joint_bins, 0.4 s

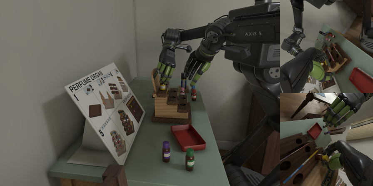R joints 78 32 -82 112 69 -56 -18, 453 14 967, 40 -2 -92, -3 100 -4, 15, tips 15 31 125, 24 62 126, 6 59 126, -10 42 59, -21 41 54. L joints 90 72 -93 131 109 -46 -68, 356 147 993, 39 -17 -90, 33 94 -4, 53, tips 15 -13 125, 21 -81 126, 4 -80 125, -12 -81 122, -27 -83 109. Torso joints 430. Base. Camera 594 846 1185, -4 -95 -31, -100 5 -4

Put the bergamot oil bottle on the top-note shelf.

128 128 128 128 128 128 128 89 128 121 128 128 135 128 128 137 128 128 128 130 128 128 130 128 128 128 128 128 128 128 139 128 128 128 128 128 128 128 128 128 128 128 128 128 128 128 128 128 128 128
